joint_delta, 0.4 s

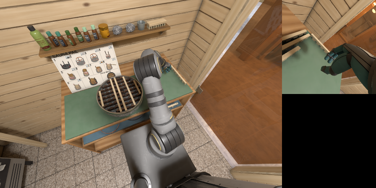R joints -6 44 -35 90 -25 40 89, 501 -270 120, 0 -7 -100, 2 -100 7, 19, tips 13 24 105, 20 56 105, 5 56 105. Torso joints 521. Base. Head -22 56. Camera 6 132 721, 51 -21 -83, -37 -93 0

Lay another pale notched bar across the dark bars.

R534503506479506497470499t500500500i500500500m500500500
